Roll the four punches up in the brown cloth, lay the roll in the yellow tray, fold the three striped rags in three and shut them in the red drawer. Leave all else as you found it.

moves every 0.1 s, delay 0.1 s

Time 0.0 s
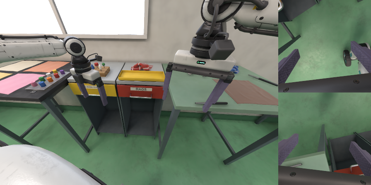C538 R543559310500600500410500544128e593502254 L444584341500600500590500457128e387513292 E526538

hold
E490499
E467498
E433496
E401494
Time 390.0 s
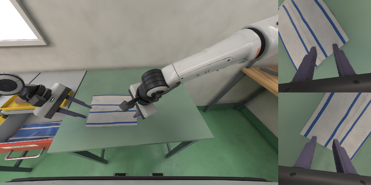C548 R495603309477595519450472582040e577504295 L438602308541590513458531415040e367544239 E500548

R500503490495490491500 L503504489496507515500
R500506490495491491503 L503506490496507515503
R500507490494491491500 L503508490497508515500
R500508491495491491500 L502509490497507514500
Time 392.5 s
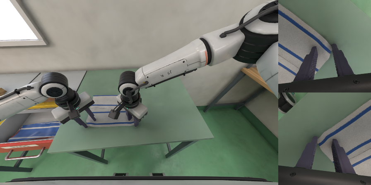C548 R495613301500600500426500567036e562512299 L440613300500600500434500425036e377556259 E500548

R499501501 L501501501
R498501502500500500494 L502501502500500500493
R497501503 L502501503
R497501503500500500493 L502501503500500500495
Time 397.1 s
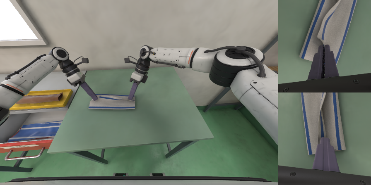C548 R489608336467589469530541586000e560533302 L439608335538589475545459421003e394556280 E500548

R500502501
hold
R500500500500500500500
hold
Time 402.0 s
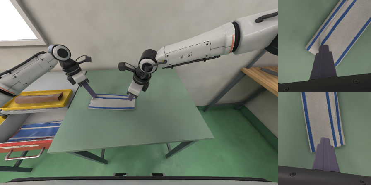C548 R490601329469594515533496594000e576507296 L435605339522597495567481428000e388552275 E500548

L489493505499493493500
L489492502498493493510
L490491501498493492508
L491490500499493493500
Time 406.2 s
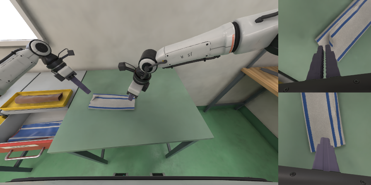C548 R490601329469594515533496594000e576507296 L428600341538592497573467440006e384552271 E500548

L512501494501503505500
L512501494501503505500
L512502493500502505500
L512502493500503504500
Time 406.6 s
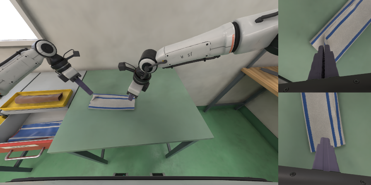C548 R490601329469594514533496594000e576507297 L433601338531595497573474437000e385552272 E500548

L512504492501503505500
L512506491501503506500
L510509492501503505500
L508511494500503503500e501500501
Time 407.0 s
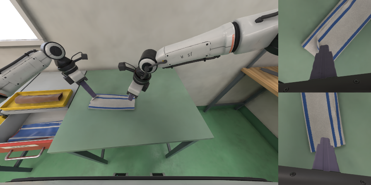C548 R490601329469594515533496594000e576507297 L439603335523597497572481433000e386553273 E500548

L503514497500501502500
L499514501
L495511504
L491507507
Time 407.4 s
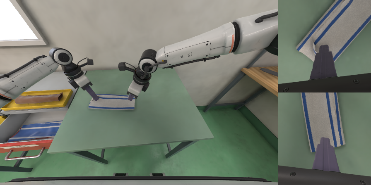C548 R490601329469594515533496594000e576507297 L439609334520598497572483432000e386554273 E500548

L489503510
L489501512
L489500512
L488500510
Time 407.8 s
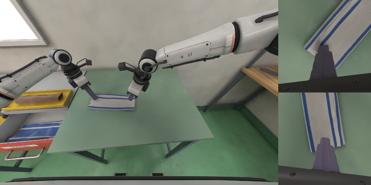C548 R490601329469594515533496594000e576507297 L435610339521598496572482432000e387553274 E500548

L488498509
L489497509500500500500
L490495505500499498500
L491493501500497496500
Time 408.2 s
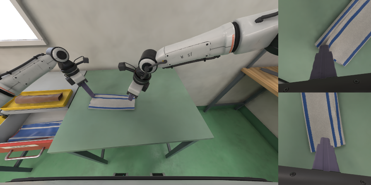C548 R490601329469594515533496594000e576507296 L430609342521598496571482432000e388553275 E500548

L491491499499495493500
L492490499499494491500
L495494499499495494500
L499498499
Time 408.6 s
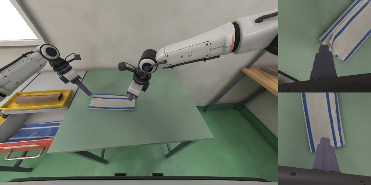C548 R490601329469594515533496594000e576507296 L426605342532595497574474438000e385552272 E500548

hold
hold
R492500501500497501500 L496495494499495496510
R484500503500495503500 L492490487499491492508
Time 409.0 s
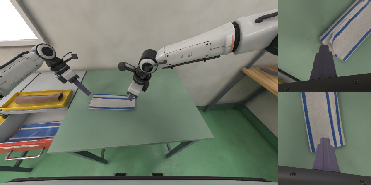C548 R489601330468594514533496594000e575508297 L426605342533594497575472440000e383552270 E500548

R480501503500494504500 L489490484498489490500
R480501503500493504500 L490491483497488489508
R480501504500493504500 L489492481497488488500
R479501503500493504500 L487495480496489488510
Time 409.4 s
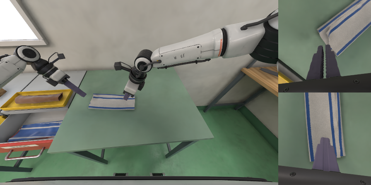C548 R481601331462592510523498597000e572514299 L421600334547588502579458455006e375551258 E500548

R478502503500493504500 L486498479495489488500
R478503503500494504500 L486499478494489487505
R479503503500494504500 L486500476494489487500
R480504503501494504500 L485500475493490486505
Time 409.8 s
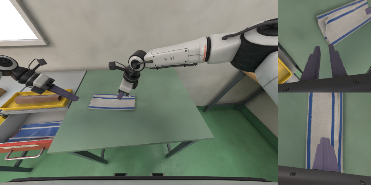C548 R471602332456590506513500599000e567520301 L415599325563578505576441472021e369548244 E500548

R481507502501495503500 L484500474492491486500
R482509502500495503500 L483501475492492486506
R483510502500495503500 L482502477492493485500
R485511502500496503500 L481505478492493485504
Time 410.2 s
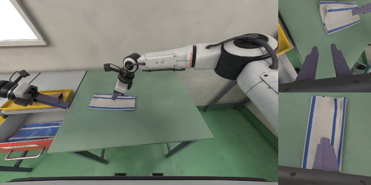C548 R463605333452588502505500600000e561528302 L408600314577563507564424490032e367544235 E500548

R491512502 L481510478493494486500
R497511500e495502500 L483516480493496486500
R500508500e498500500 L493522487496498488500
R500505500 L504524494498499492500
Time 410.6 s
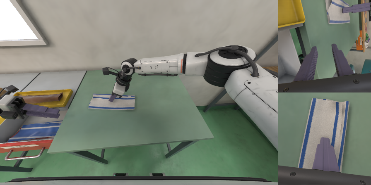C548 R460610334450587501502500600000e558531302 L400605305589546508546411503036e367548235 E500548

R501503500 L505515497499500496500
L502505499
hold
hold
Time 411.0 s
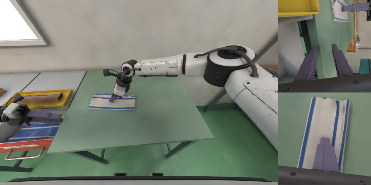C548 R460611334450586501502500600000e559531302 L402610304591540508540409503036e368551236 E500548

hold
hold
hold
L500499501
hold
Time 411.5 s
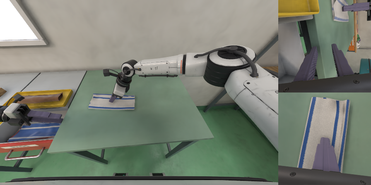C548 R460611334450586501502500600000e559531302 L402610304591541508541409504036e368551236 E500548

hold
hold
R497501497
R494501494500499499500
R492501491
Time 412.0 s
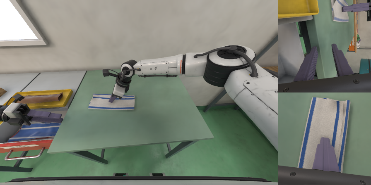C548 R458611332450587501501500600000e558531302 L402610304591541508541409504036e368551236 E500548

R491501489500499500500
R490501487500498500500
R489501485500498500500
R489501482500498500500
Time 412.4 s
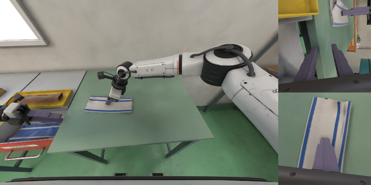C548 R454611327450587500499500600000e555530302 L402610304591541508541409504036e368551236 E500548

R489501480500498500500
R489501480500498500500
R488501479499497500500
R487501479499497500500
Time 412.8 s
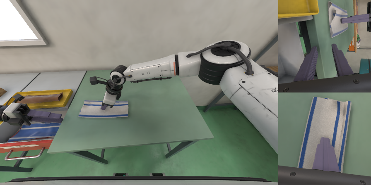C548 R449611318450587498496500600000e552528301 L402610304591541508541409504036e368551236 E500548

R487501480500498500500
R487501481500498500500
R488501483500498500500
R488501487500498500500
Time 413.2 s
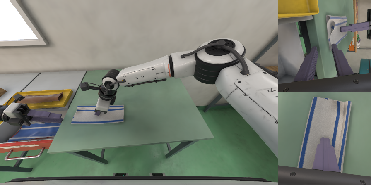C548 R444611310450587497492500600000e547527300 L402610304591541508541409504036e368551236 E500548

R488501490
R487501494
R487501498
R488501499
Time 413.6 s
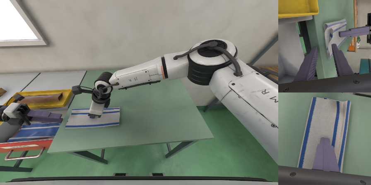C548 R439611307450587496491500600000e542527299 L402610304591541508541409503036e368551236 E500548

R489501499
R490501499
R492501500
R495501500
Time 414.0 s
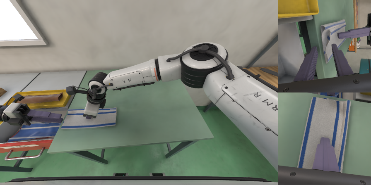C548 R435611307450587496491500600000e538529298 L402610304591541508541409503036e368551236 E500548

hold
hold
hold
R496501501
R492501500
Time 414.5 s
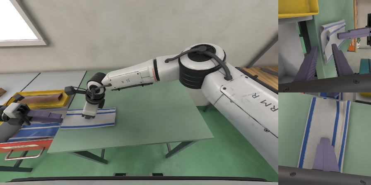C548 R434611307450587496491500600000e537529298 L402610304591541508541409504036e368551236 E500548

R491501500
R493501500
hold
hold
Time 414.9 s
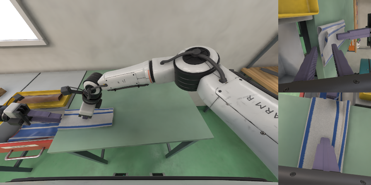C548 R431611306450587496491500600000e535530297 L402610304591541508541409504036e368551236 E500548

hold
R498501500499500504500
R497501500499500508500
R496501500499500509500
R494501500499500509500
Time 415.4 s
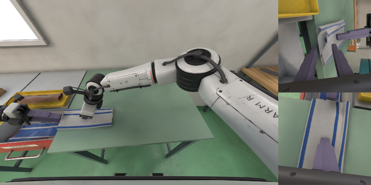C548 R430611306444583495491500600000e539532298 L402610304591541508541409503036e368551236 E500548

R492501500499500508500
R491501500500500507500
R491501500500500506500
R492501500499500505500
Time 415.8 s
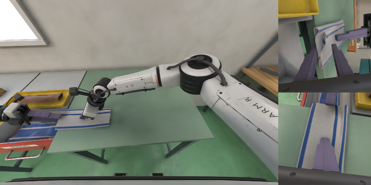C548 R427610306435576495491500600000e541536299 L402610304591541508541409504036e368551236 E500548

R493501501499500504500
R495501500500500503500
R497501500
hold
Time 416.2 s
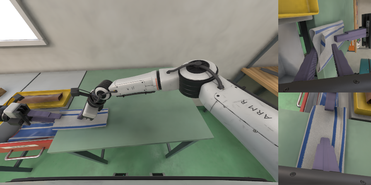C548 R424610306431572494491500600000e541539299 L402610304591541508541409504036e368551236 E500548

hold
hold
L498501500500500500492
L497502500500500500483
L497502500
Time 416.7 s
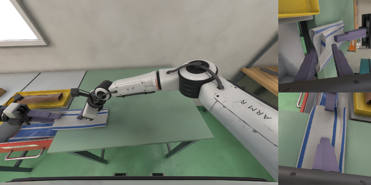C548 R424610306431572494491500600000e541539299 L401610304591541508541409503036e368552237 E500548

L497502500500500500474
L497502500
L498502500500500500495
L498502500500500500495
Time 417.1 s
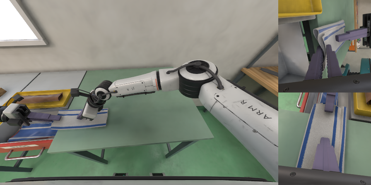C548 R424610306431572494491500600000e541539299 L400611304591541508541409503004e369553237 E500548

L498502500
L498502500
L499501500
L499501500500500500490
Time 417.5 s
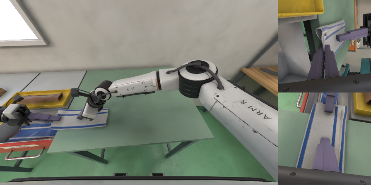C548 R424610306431572494491500600000e541539299 L399611304591540508540409503004e369553238 E500548

hold
hold
hold
hold
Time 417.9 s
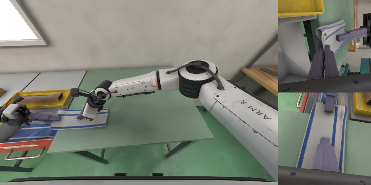C548 R424610306431572494491500600000e541539299 L399611304591540508540408503004e369553238 E500548

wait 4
R501498501
R503492501500500500507 L498500500
R508482501 L490497499499500503500
R513474502500500500510 L482494499499500505500
R518472502 L479493498500500506500
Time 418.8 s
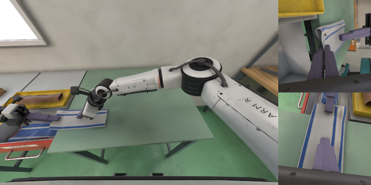C548 R427605306431572494491500600008e546533300 L396610304590543508542409504004e369552238 E500548

R522475502500500499503e522475503 L478494498500500506500
R527477503501500498500e525475502 L476495498499500506500e500492503
R531478503501500498505 L475496498499500506500
R534479504501501497500 L475497498499500506500
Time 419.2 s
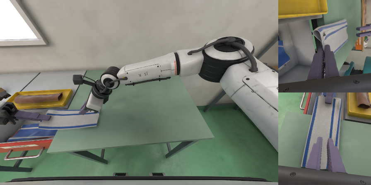C548 R437594307432573495492498600018e557523301 L386608303586550508550414505004e368549239 E500548

R536481504502501496504 L475499498498500507500
R538482504502500496500 L473499498498499508500
R540483504502500496503 L472499498499499508500
R540485504502500496500 L473501497500500509500
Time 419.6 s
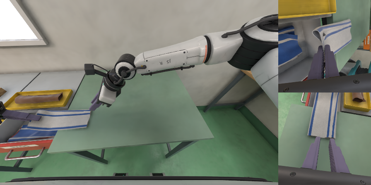C548 R454585309436576499493496600025e571514299 L374607302580560507559420507004e369549243 E500548

R539487504501500496504 L473504497500500509500
R539489504501500496500 L472506498500499510500
R539490503501500496503e529488488 L472507498500499511500
R539490503501501495500e529489487 L472508498500500512500
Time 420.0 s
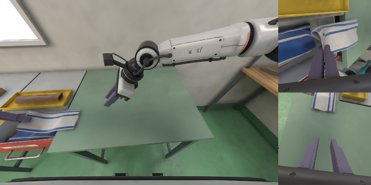C548 R471579311440580501493493600032e586509295 L362609301571570508570429507004e370548247 E500548

R539490503501501495503e529494487 L473510499500499512500
R539492504501500496500e529497486 L474512499501498513500
R538493504501500496503e528498485 L474512498501498513500
R537494503500500496500e526499485 L474512498501498513500
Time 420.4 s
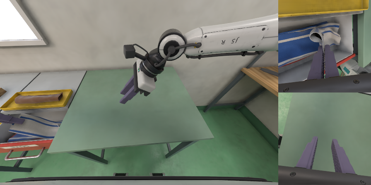C548 R489575312445583504494492599038e599507288 L350613300557582509581443508004e369546246 E500548

R536495503500500496500 L474512498501498513500
R535497503500500496500 L475512498501499513500
R531498503500500497500 L476512498502499512500
R519499502500500498500 L477514498502499511500
